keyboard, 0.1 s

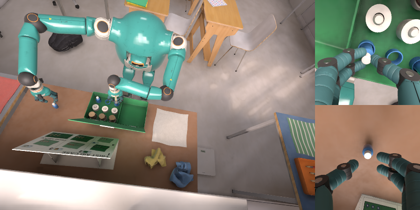R -519 928 424, -1 100 1, 95 1 31, 29, tips 0 -24 145, 12 23 146, -12 23 146. L -117 939 467, -1 100 -1, -99 -1 -15, 5, tips 0 12 145, 12 -10 146, -12 -10 146. Base. Camera 1028, 17 89 43, 98 -18 0

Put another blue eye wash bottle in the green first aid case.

R> f8 x5 thumb 0 -3 2 index 0 2 1 middle 0 2 1 L> thumb 0 2 0 index 0 -2 0 middle 0 -2 0
